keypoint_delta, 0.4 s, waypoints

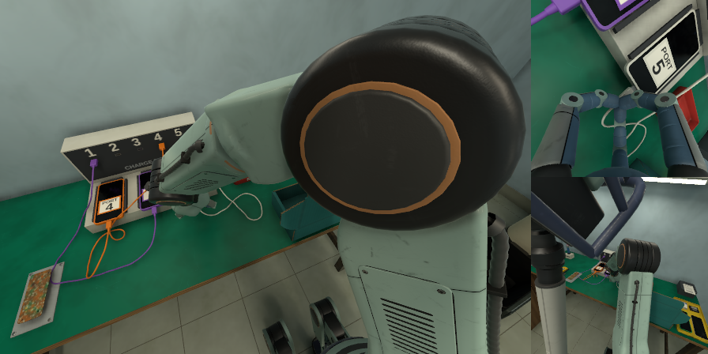R -198 514 360, -13 89 45, 67 -25 70, 0, tips 0 -8 133, 6 3 131, -7 5 133. Base. Camera 558, 0 74 67, 100 0 0

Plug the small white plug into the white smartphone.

R503506498486491515491486521t500511492i488493490m515490487 B500500500
